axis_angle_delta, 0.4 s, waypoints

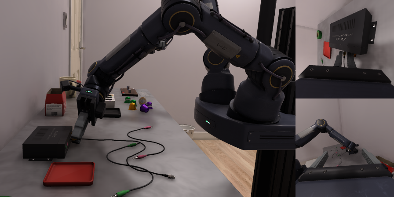R 397 -121 1074, 40 91 -7, 92 -40 0, 110. L 609 266 824, 26 72 -65, 0 -67 -74, 15. Camera 538 958 1058, -15 -97 -18, -99 14 6

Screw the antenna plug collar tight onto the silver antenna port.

right position: -0.1 0.1 0.0; rotation: -0.63 -0.74 -0.23 0.1
left position: -0.1 0.4 0.1; rotation: -1.00 0.00 0.00 38.9
